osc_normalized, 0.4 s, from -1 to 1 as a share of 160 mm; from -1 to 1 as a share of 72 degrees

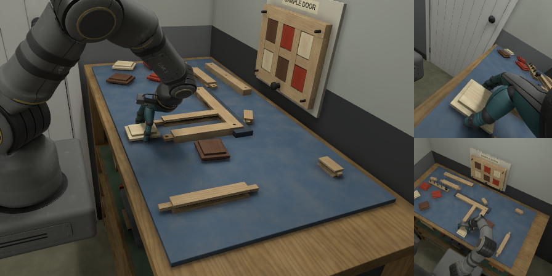R 334 172 27, -30 2 -95, 1 100 1, 67, tips 14 -1 104, 18 79 105, 4 80 105. Base. Camera 150 -642 482, 36 79 -49, 92 -39 6

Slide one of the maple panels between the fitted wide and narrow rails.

[0.050, -0.001, -0.001, 0.000, 0.000, 0.000, -0.29, 0.000, 0.000, 0.000, 0.000, 0.000, 0.000, 0.000, 0.000, 0.000, 0.000, 0.000, 0.000]
